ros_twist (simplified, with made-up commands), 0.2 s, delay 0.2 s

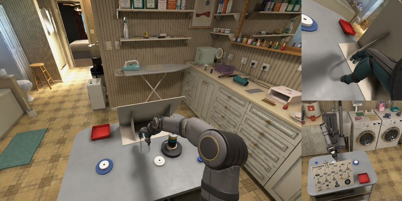R 568 53 944, 0 0 -100, 87 50 0, 53, tips 13 7 105, 18 72 105, 3 72 105. Base. Camera 28 139 1537, 84 -19 -51, -22 -98 0

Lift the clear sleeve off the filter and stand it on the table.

twist: {linear: {x: 0.000, y: 0.000, z: 0.000}, angular: {x: 0.00, y: 0.00, z: 0.00}}
gripper: {position: 0.067}
thumb: {thumb_x: 0.000, thumb_y: -0.025, thumb_z: 0.000}
index: {index_x: 0.000, index_y: 0.022, index_z: 0.000}
middle: {middle_x: 0.000, middle_y: 0.025, middle_z: 0.000}
cmd_vel: {linear: {x: 0.000, y: 0.000}, angular: {z: 0.00}}
